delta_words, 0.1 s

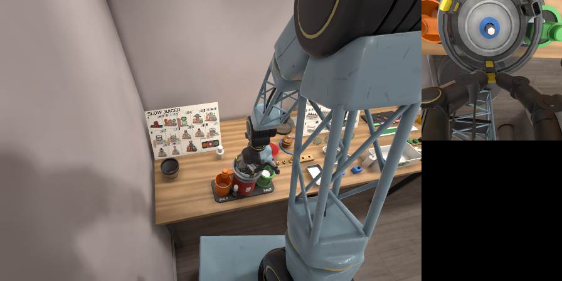R 186 729 450, 8 100 2, 98 -8 21, 7, tips 0 -16 175, 30 95 176, 0 14 178, -30 98 175. Base. Camera 984, 0 76 65, 100 0 0

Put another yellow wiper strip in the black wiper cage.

R right 0 close 7t500506498i500500500m500492497r500499500 B500500500
